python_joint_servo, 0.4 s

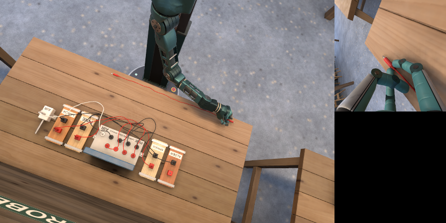R joints -65 17 85 56 -31 125, 245 568 18, 0 70 -72, 1 -72 -70, 22, tips 0 29 107, 13 7 152, -13 7 152. Torso joints 638. Base. Camera 728 119 1194, -31 5 -95, -34 93 16
arm.servo_j([-1.137, 0.289, 1.486, 0.981, -0.533, 2.180])
arm.gripper.move(0.022)
arm.move_thumb(0.000, 0.029, 0.107)
arm.move_index(0.013, 0.007, 0.152)
arm.move_middle(-0.013, 0.007, 0.152)
torso.move(0.638)
base.move(0.000, 0.000, 0.000)

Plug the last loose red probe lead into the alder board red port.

arm.servo_j([-1.137, 0.289, 1.478, 0.984, -0.532, 2.174])
arm.gripper.move(0.001)
arm.move_index(-0.005, -0.003, 0.141)
arm.move_middle(0.005, -0.003, 0.141)
